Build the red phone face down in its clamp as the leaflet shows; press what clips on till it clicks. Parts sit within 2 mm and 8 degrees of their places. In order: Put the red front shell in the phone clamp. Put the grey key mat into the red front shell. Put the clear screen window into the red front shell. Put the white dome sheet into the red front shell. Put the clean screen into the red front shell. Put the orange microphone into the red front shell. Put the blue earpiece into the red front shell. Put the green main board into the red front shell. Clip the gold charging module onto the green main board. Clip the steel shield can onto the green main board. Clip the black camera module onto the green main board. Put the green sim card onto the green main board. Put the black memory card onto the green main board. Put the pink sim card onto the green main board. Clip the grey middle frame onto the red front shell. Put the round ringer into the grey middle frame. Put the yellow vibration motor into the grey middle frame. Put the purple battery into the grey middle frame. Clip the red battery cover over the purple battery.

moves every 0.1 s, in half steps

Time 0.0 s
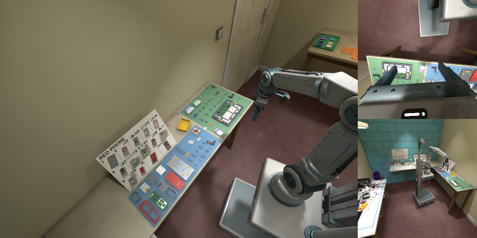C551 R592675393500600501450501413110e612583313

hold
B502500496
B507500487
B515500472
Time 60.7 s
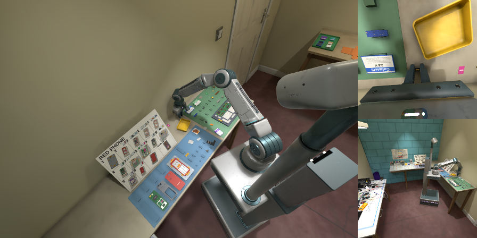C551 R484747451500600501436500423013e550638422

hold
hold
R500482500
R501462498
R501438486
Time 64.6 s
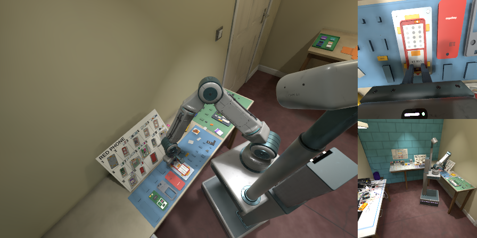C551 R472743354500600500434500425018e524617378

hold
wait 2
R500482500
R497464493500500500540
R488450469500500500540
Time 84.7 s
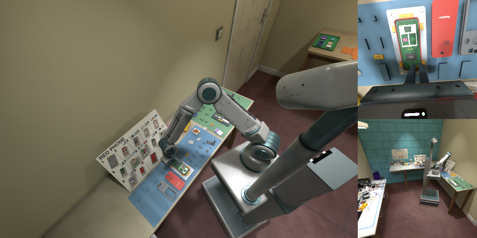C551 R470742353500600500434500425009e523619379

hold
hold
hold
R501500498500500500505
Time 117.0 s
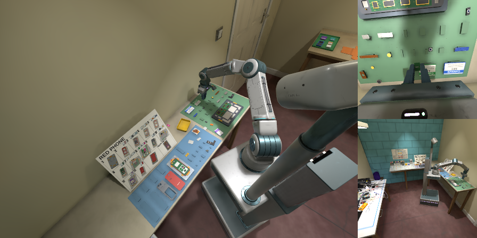C551 R532733480500600501435500424015e586632427

R456500372e487442463
R456498372e480446463
R455498371e471450462
R455500371e464454462
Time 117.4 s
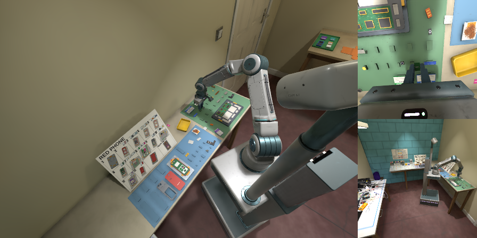C551 R523733453500600501435500424015e582620419

R456500372e459458461
R456498372e456462461
R456498372e453466459
R455500374e447472457
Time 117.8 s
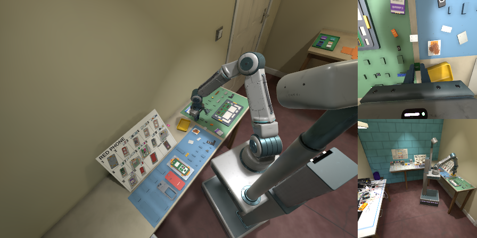C551 R513733427499600500435500424015e573611410

R457500375e445476456
R458500374498500499500e444478455
R458500374e442482454
R456500372e439486451
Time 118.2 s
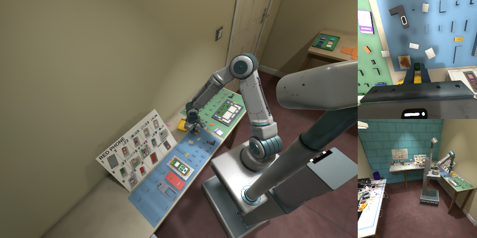C551 R505733404500600500435500424015e561606401

R455498374e440488450
R458498374e439492448
R458500374e440496447
R456500372e438502446
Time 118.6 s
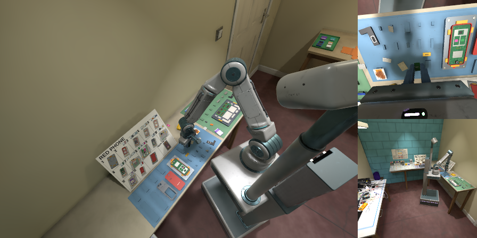C551 R496733377500600500435500424015e548604389

R455500374e439506444
R457500375500500500500e440508442
R459502382e442512444
R467514402e445518453
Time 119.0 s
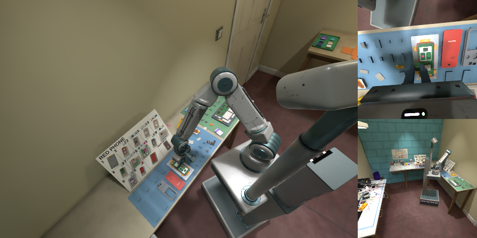C551 R487733351500600500435500424015e536606377

R477528429e448526465
R488538462
R495538486
R498524499
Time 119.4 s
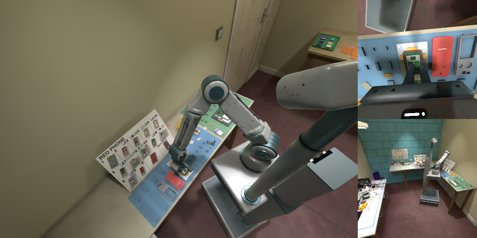C551 R484740341500600500435500424015e527611372

hold
R500500500
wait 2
R502504501
R503508500
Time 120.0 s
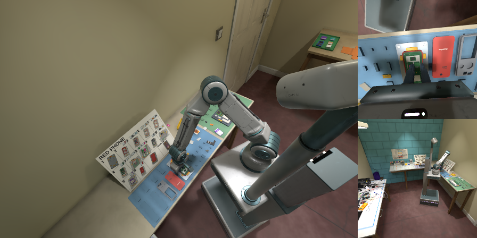C551 R484741342500600500435500424015e526612372

R503508500
hold
hold
hold
hold
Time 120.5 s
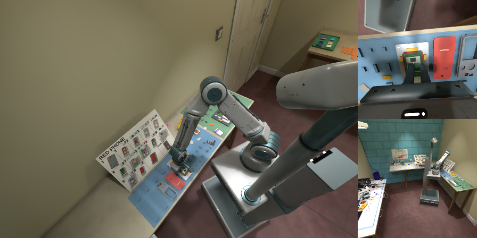C551 R484742342500600500435500424015e525612372

R499500502500500497500
hold
hold
hold
hold
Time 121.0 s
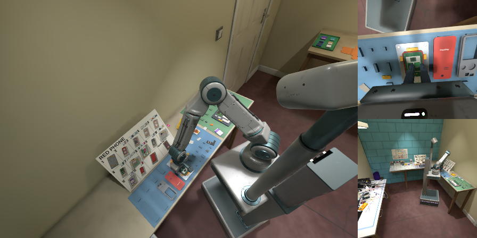C551 R484742342501600500435500424015e525613372

R500500500500500503500
hold
hold
hold
R500500500500500500505
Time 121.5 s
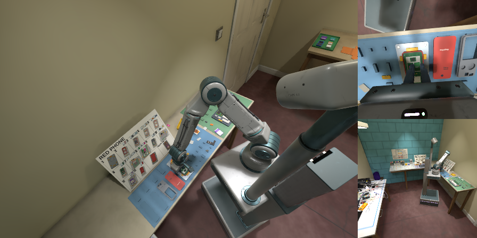C551 R484742342500600500435500424015e525612372

hold
hold
hold
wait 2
R502482501
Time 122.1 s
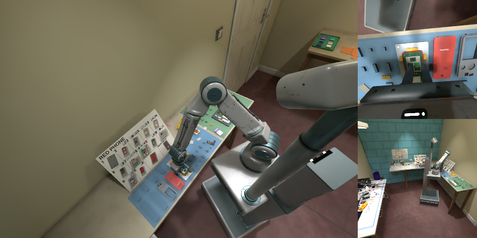C551 R484742342500600500435500424020e525612372

R505464506500500500513
R518452530500498500500
R533456561
R546472590500496500500
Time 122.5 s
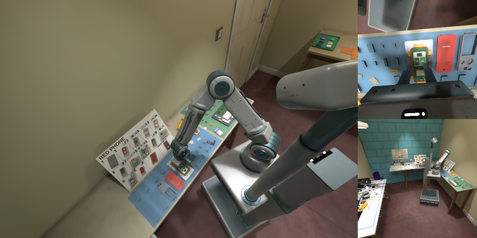C551 R487734348500600500435500424033e534606375

R557490605500496500500
R560498612500496500500e566486555
R561500613500496500500e568492556
R561500613500496500500
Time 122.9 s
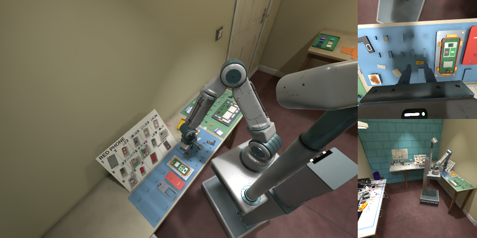C551 R499733370499600500438500422033e548602386

R560500612500496500500
R560500612
R559500614501496498500
R559500614501496498500
